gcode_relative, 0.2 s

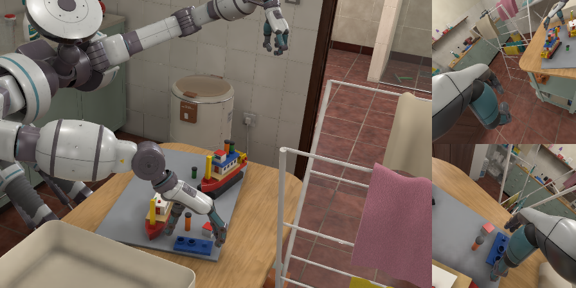R 857 -334 53, 2 1 -100, 96 29 2, 116, tips 22 -10 153, 30 126 155, 6 126 154. L 744 499 306, 0 0 -100, -82 57 0, 13, tips 24 -35 133, 26 -81 135, 9 -54 93. Camera 1316 -1270 891, -36 80 -48, 90 44 7

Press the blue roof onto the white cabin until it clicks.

T1 G91 G1 X0.1 Y-0.1 Z-4.2 A0.2 B0.1 C0.0 S116.0
T2 G91 G1 X0.0 Y0.0 Z0.0 A0.0 B0.0 C0.0 S12.7
